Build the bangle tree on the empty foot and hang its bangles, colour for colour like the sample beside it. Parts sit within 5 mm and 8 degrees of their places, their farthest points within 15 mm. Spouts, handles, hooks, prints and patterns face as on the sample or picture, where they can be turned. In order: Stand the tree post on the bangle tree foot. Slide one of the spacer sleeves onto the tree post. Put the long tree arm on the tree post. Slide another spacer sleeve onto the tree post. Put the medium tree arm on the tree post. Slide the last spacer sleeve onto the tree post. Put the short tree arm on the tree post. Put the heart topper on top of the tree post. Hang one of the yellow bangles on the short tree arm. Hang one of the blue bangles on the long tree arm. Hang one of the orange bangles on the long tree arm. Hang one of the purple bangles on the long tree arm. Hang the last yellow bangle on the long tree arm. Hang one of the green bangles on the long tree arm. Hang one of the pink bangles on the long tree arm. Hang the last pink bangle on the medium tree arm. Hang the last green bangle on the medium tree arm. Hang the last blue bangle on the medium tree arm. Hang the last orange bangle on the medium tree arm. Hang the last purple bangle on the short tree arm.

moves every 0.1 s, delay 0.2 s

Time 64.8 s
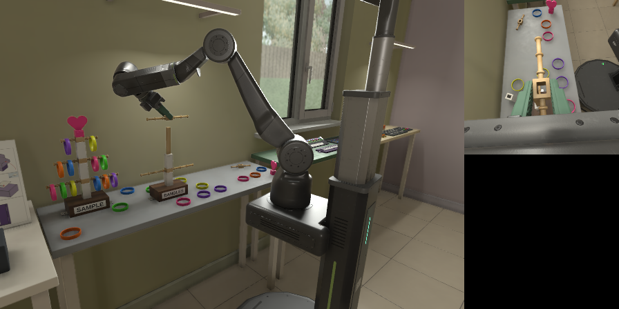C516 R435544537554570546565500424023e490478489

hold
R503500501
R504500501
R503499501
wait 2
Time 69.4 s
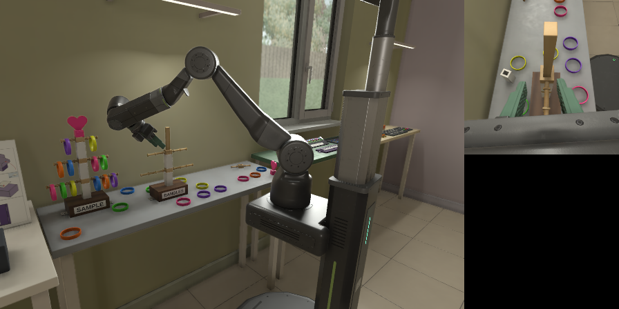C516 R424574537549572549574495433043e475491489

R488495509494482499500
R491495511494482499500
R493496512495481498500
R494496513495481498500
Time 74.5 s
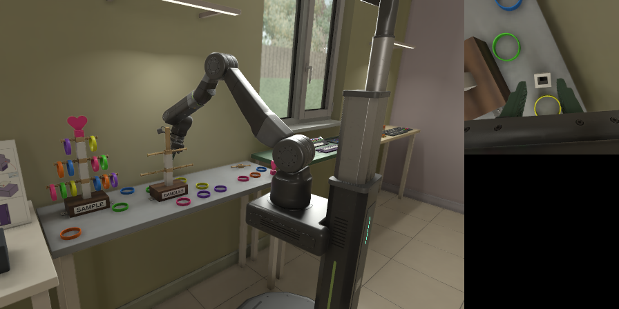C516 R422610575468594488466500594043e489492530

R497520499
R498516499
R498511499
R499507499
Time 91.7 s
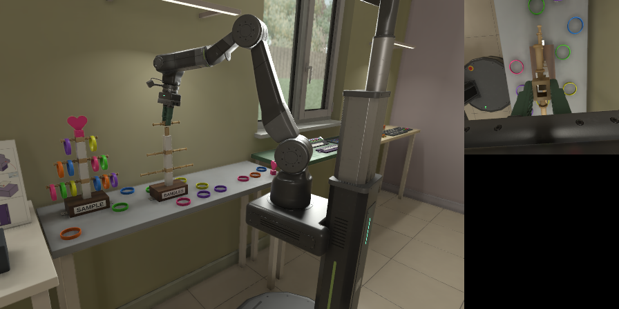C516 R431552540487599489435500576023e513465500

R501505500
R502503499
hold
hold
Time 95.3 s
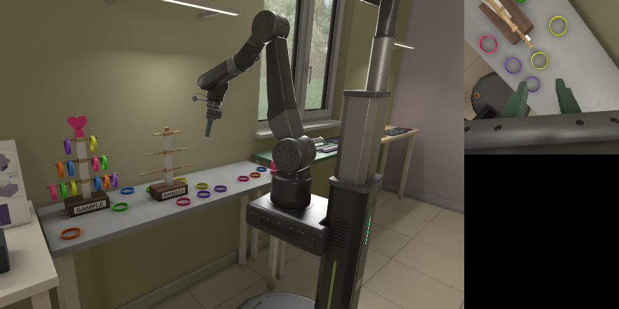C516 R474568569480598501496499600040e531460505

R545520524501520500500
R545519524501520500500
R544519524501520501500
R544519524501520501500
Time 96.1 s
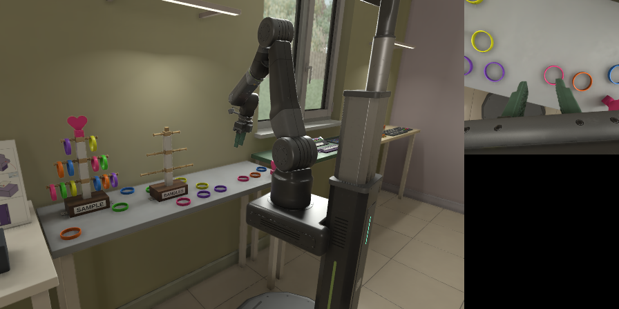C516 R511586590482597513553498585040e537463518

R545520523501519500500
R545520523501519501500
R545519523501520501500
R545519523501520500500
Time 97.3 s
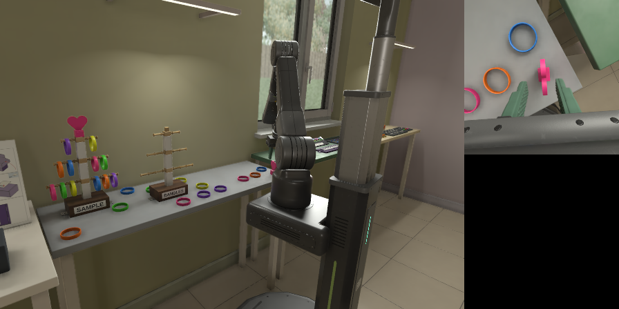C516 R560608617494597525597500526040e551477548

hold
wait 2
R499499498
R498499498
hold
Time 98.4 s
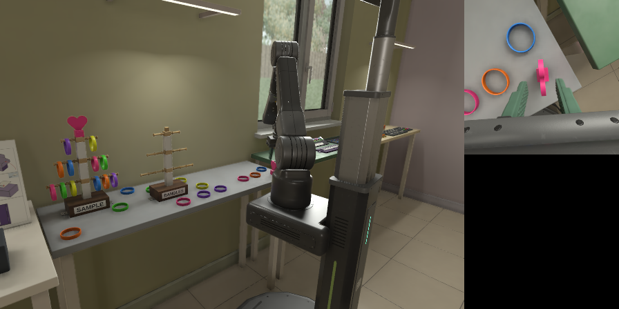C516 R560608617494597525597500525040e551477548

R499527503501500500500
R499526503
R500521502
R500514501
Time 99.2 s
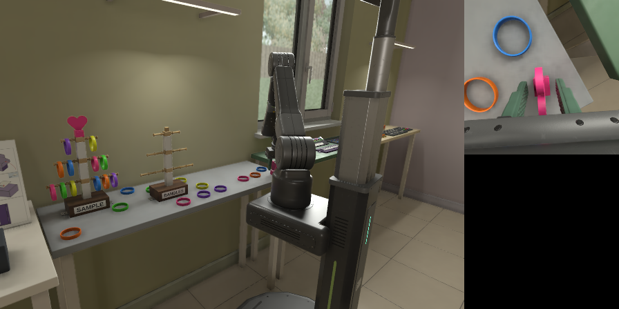C516 R560624619494596526597500525040e550487559

hold
R500499499500500500460
hold
hold
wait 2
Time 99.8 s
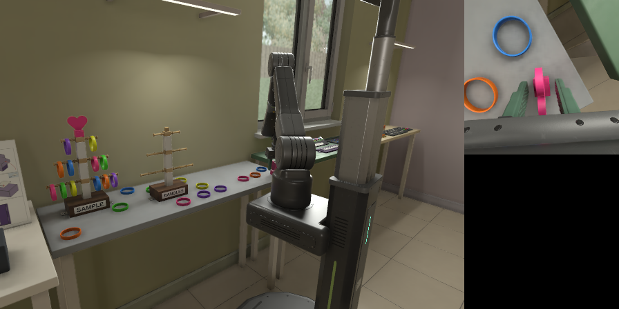C516 R560624619494596526597500525028e550487560

hold
R499498499
R499490498
R496481496500498500500
R484471490500493500500
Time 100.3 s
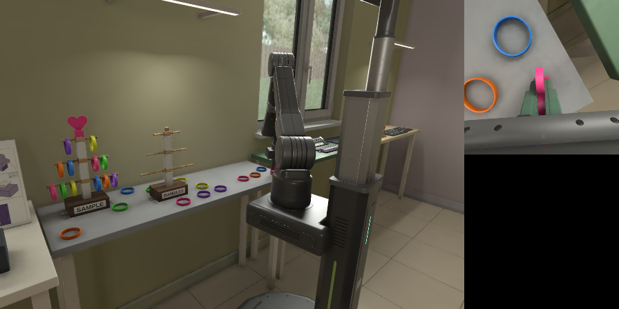C516 R560624619494596526597500525007e550487559

R470466483500487500500
R460466477500483500500
R456470475499481500500
R455472474499480500500
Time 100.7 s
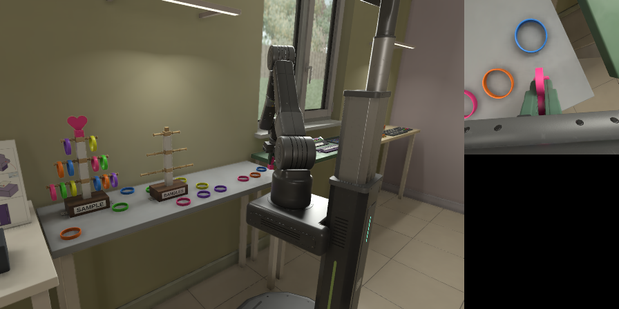C516 R553614616491596525594499534007e548479551

R455472473499480500500
R455472473500480500500
R454472473500480501500
R454472473499480501500
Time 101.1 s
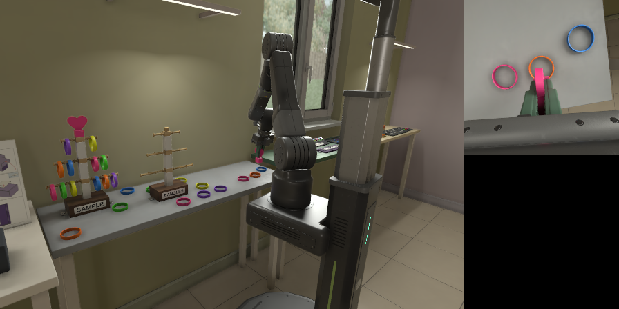C516 R535601605486597521580499559007e541470536

R455471473499480500500
R455471473500480500500
R455472473500480501500
R455472473499480501500
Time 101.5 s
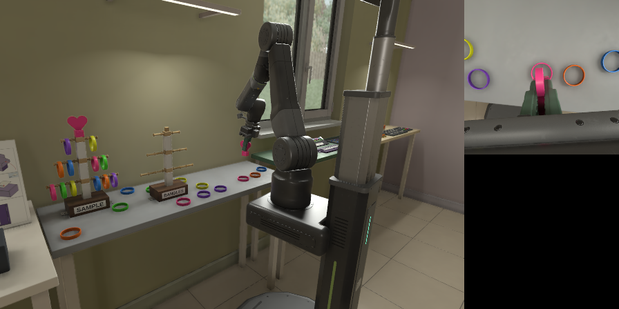C516 R515590593480597515560500580007e537464522

R455472473499480501500
R456472472500480500500
R456472472500480500500
R456472472500480501500
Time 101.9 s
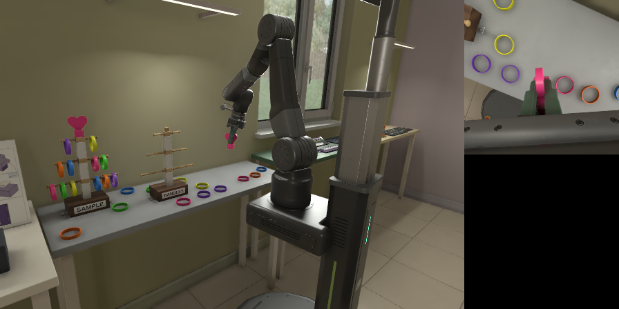C516 R496578582476597508534500594007e536461511

R456472473499480501500
R457472473499480501500
R456473473500480501500
R456473472500480501500
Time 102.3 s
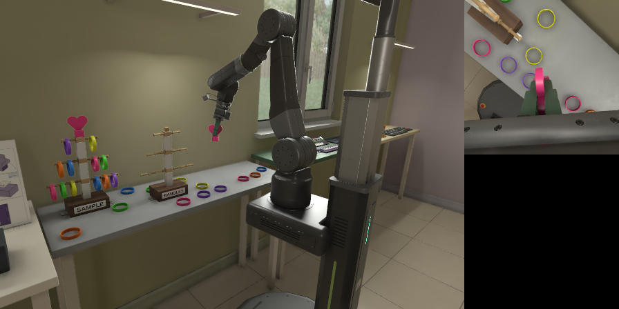C516 R478566570475597501505500600007e535459503

R457473471500480500500
R457473472500480500500
R457473472500480501500
R457475472499480501500
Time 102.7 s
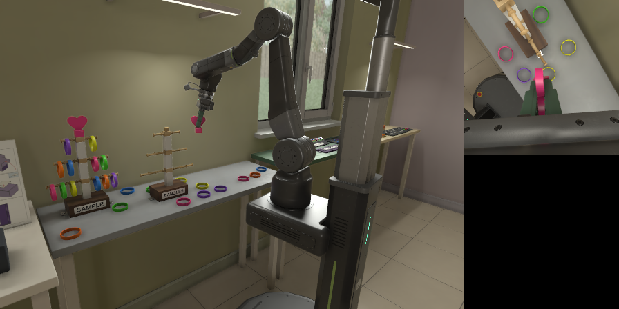C516 R459555558476597494475500597007e532459500

R458476472499480501500
R462481474500482500500
R468486478500486500500
R479496486500491501500
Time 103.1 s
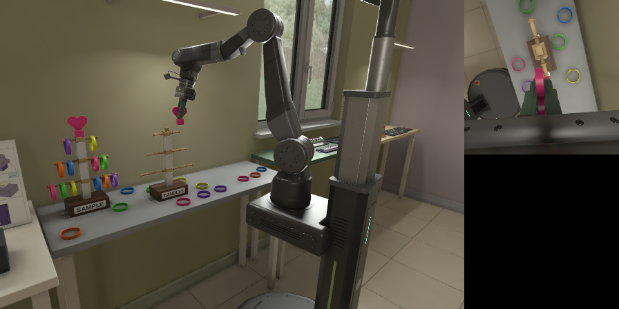C516 R441544546478597487448500585007e524461499

R490504494500495501500
R498505498
R501502499
hold
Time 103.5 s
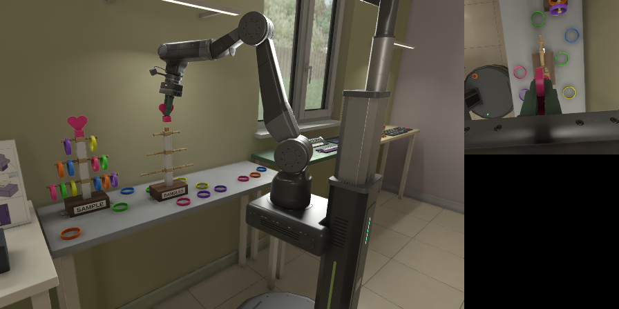C516 R431542539481597484435500576007e518463499

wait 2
R501499500
R502499500
R503499501
hold
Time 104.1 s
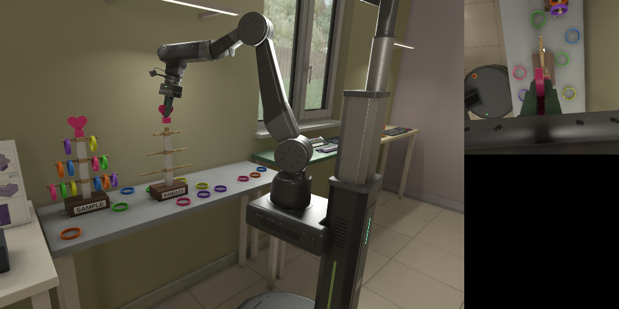C516 R431542539480597484435500576007e518463499

hold
hold
R500505500
R499510501499500500500
R499512501
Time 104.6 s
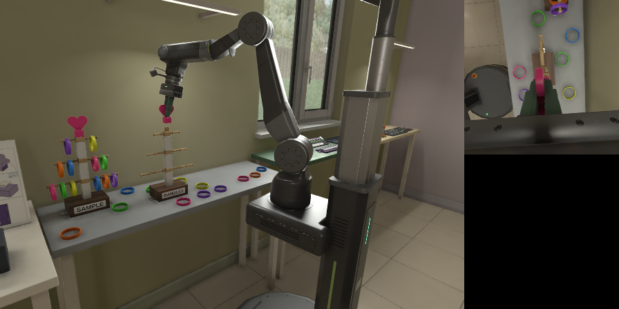C516 R431542539480597484435500576007e518463499

R500510500
R501508499
R501507499
R501508500
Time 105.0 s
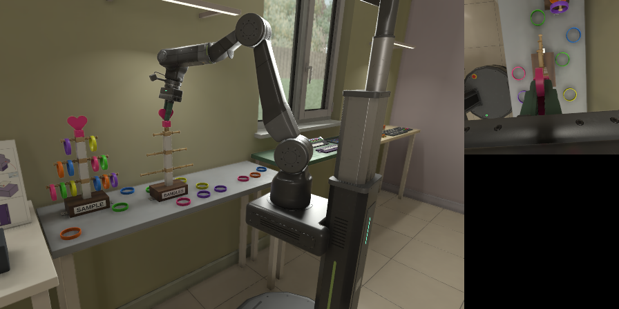C516 R430547540481597483435501576007e516464500

R501509500
R501509500
R501508500
R501503499
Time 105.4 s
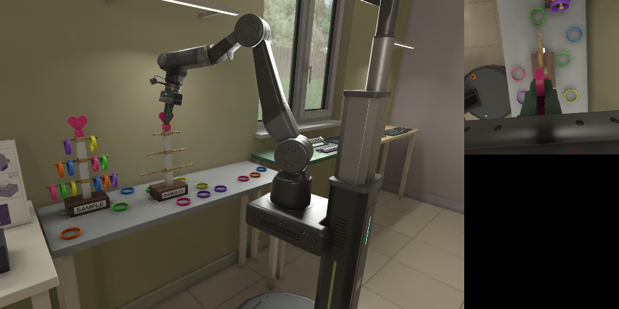C516 R430551540481597483435501576007e515464501

R501500499
R501499499500500500500
hold
hold
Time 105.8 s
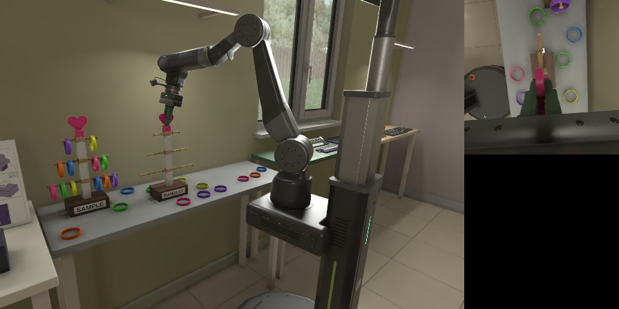C516 R430552540480597483435500576007e515464501

hold
hold
R501499499
hold
hold
R501499499500500500511
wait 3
R502495500
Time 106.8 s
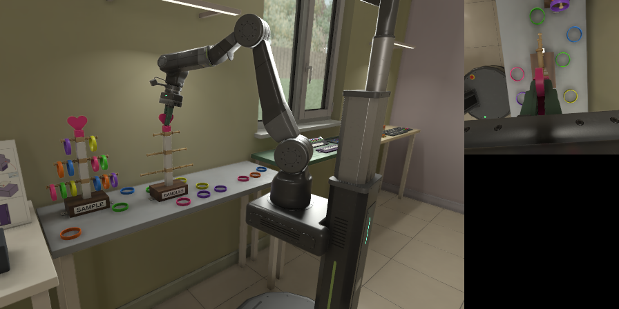C516 R430552540480597483435500576016e515464500

R504486502
R508475505
R511465508
R520470515500503500500
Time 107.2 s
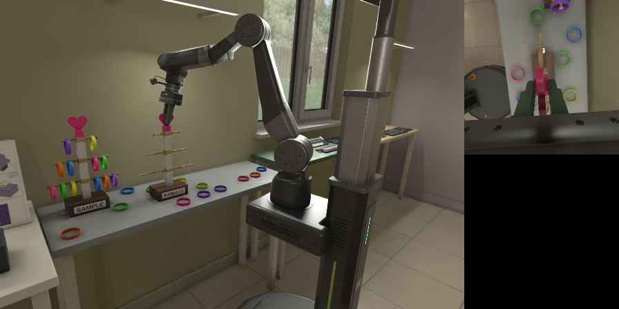C516 R431549540480597483435500576018e516464500

R532487525500507501500
R539507530499510501500
R540520531499512502500
R538529530499512502500
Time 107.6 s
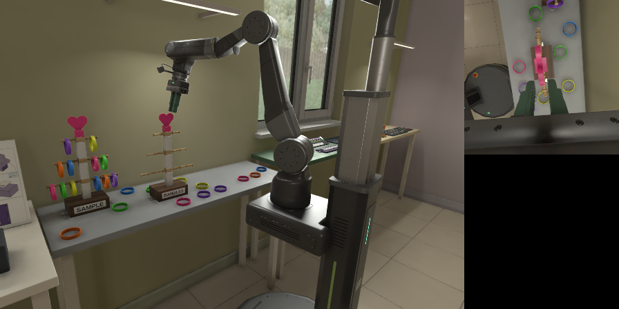C516 R439539547479596484439500579018e523462500

R537533528500512501500
R535536527500512501500
R534537526500512501500
R534537526500512501500
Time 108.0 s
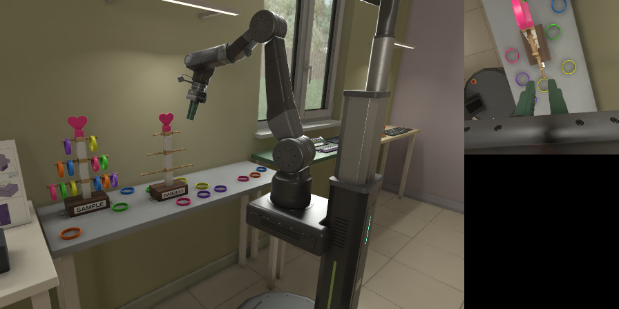C516 R455550560474596486454500589018e529460503

R534537526500512501500
R534537526500512502500
R534538525500512502500
R534538525500512501500
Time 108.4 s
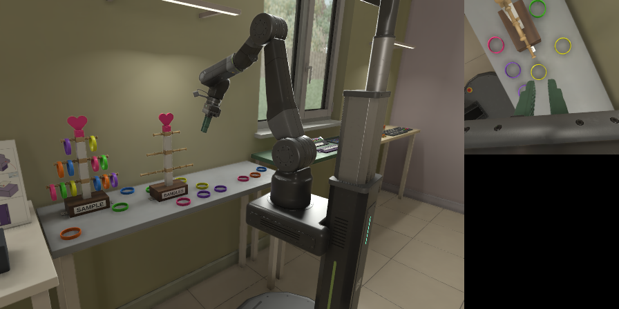C516 R469566571470595491470500595018e530462510

R534538525500512501500
R534537525500512501500
R535537525500512501500
R534537525500513501500
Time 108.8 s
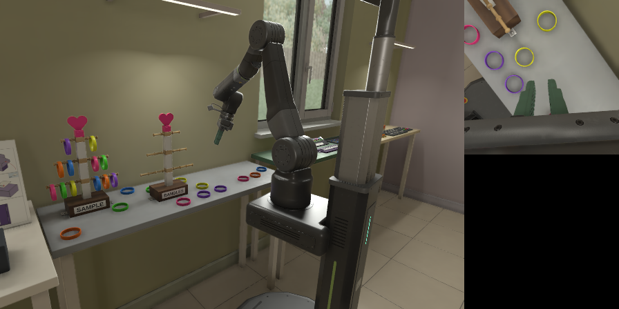C516 R483583583466594496487500599018e529465520

R534538525500513501500
R532535522500511501500
R528531519501510501500
R522523515501508501500
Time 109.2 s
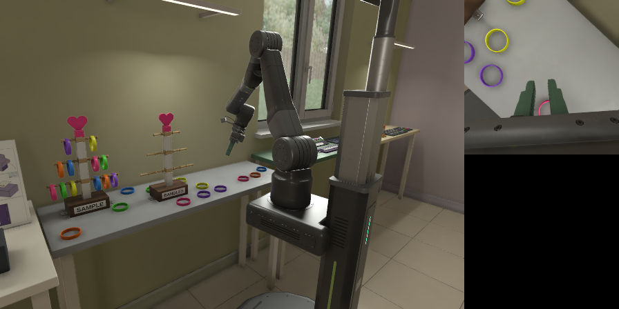C516 R497599594464593502506501600018e530472535

R515515510500505500500
R508508505500503500500
hold
hold
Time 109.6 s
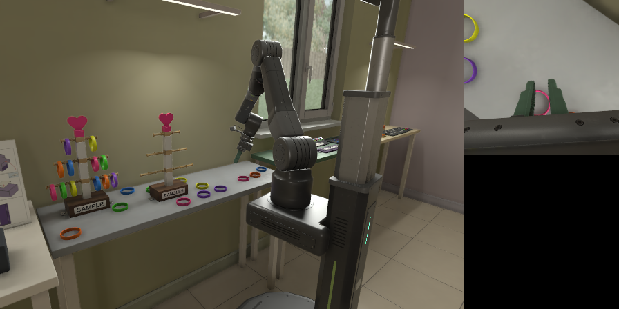C516 R507610601463593506517501598018e533478545

hold
R500499499
hold
R499499499
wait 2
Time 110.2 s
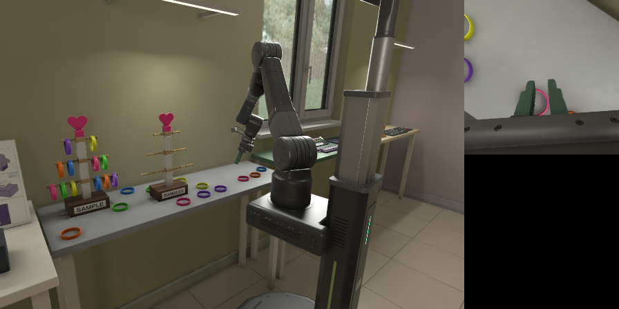C516 R508611602463593506519501598018e533478546

hold
B500503500
B502513500
B503527500
B505541500
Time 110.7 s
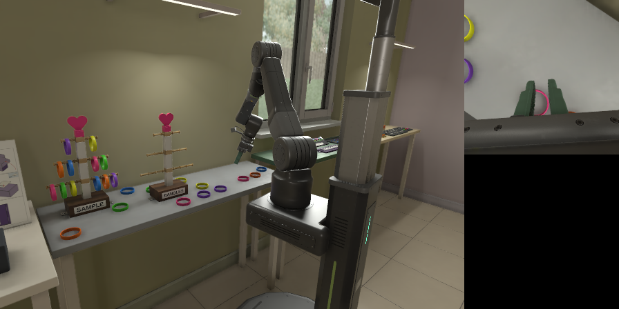C516 R507611601463593506519501598018e533478546

B506551500
B507558500
B507562500
B507562500
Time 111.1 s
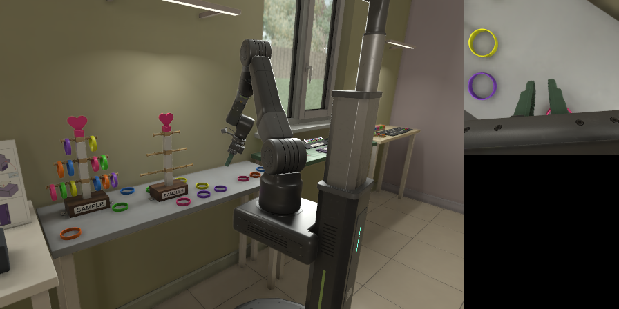C516 R493611589463593506519501598018e521478535

B506557500
B506550500
B505540500
B503528500
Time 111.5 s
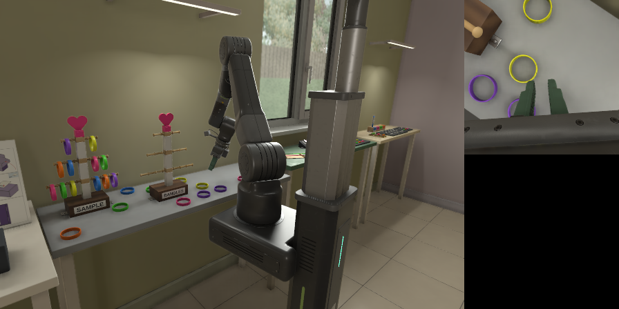C516 R474611572463593506519501598018e502478518

B501514500
hold
hold
hold
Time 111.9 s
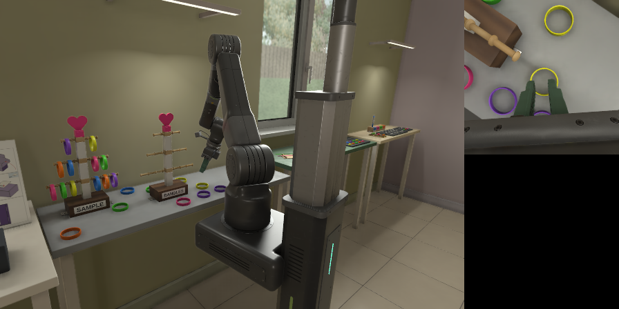C516 R466611565463593507519500598018e492478509

hold
hold
hold
hold
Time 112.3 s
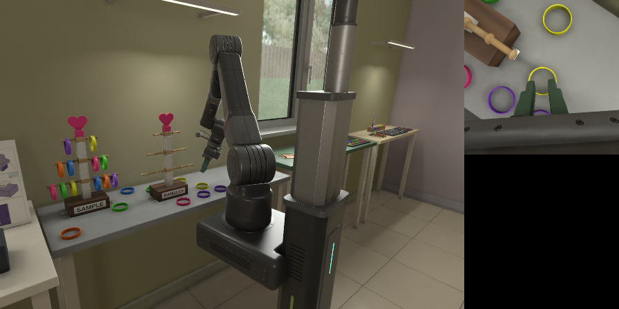C516 R467611565463593506519501598018e492478509

R500505499500500500540
R500511498500500500540
R501517498501500500540
R501519498501500500540
R501516498501500500540
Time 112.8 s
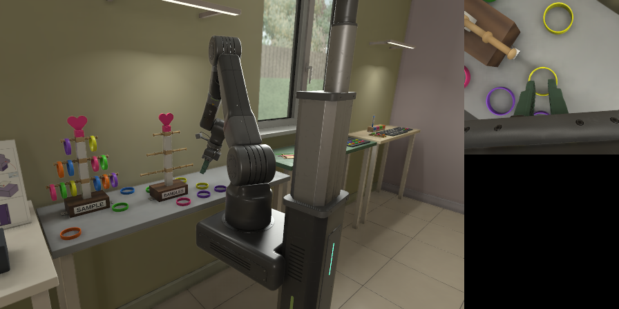C516 R467613565463593506519501598018e491480511

R500511499500500500521
hold
hold
hold
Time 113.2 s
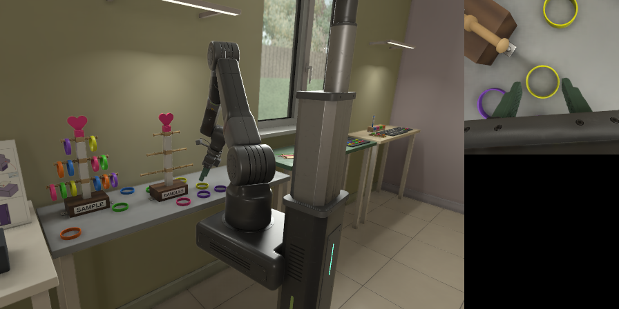C516 R467620565463593507518500598058e490483515

hold
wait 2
R499506499
R498513500501500500500
R497518500
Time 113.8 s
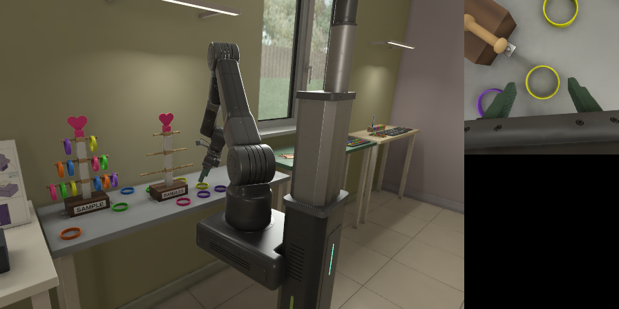C516 R467620565463593507519500598076e490484515

R497518500
R498515499
R498510499
hold
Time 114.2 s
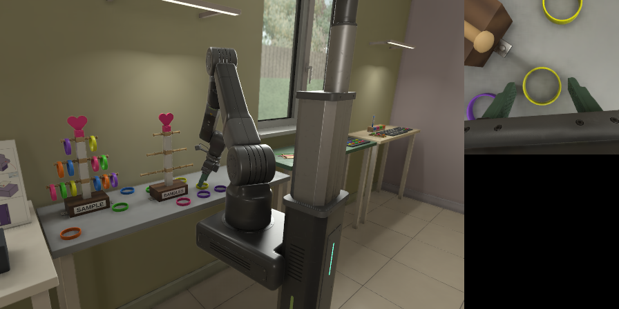C516 R466627565463593507519500598076e488488520

hold
hold
hold
R500499499500501500495
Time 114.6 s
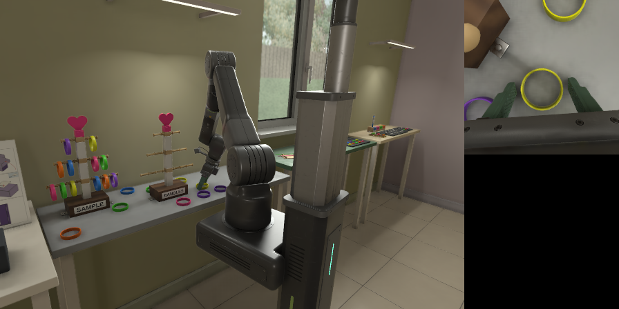C516 R465630565463593507519500598076e487490521

hold
hold
R501499499500500500495
hold
R500499499500500500495
